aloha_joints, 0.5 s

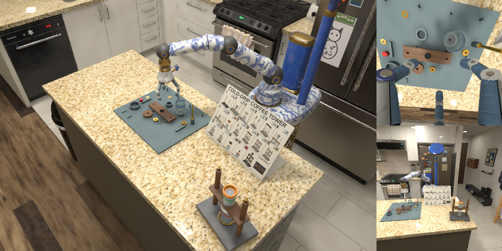R joints 34 48 4 49 -2 84 -100, 563 -320 181, -1 1 -100, 36 93 1, 93, tips 0 -54 147, 47 28 147, -47 28 147. Torso joints 590. Base. Camera 1342 747 1163, -48 -55 -68, -75 66 0
[0.599, 0.832, 0.068, 0.860, -0.042, 1.463, -1.750, 0.66, 0.000, -0.054, 0.147, 0.047, 0.028, 0.147, -0.047, 0.028, 0.147, 0.590, 0.000, 0.000, 0.000]

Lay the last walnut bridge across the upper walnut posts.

[0.676, 1.066, 0.036, 0.691, -0.029, 1.389, -1.698, 0.66, 0.000, -0.055, 0.147, 0.047, 0.027, 0.147, -0.048, 0.028, 0.147, 0.590, 0.000, 0.000, 0.000]
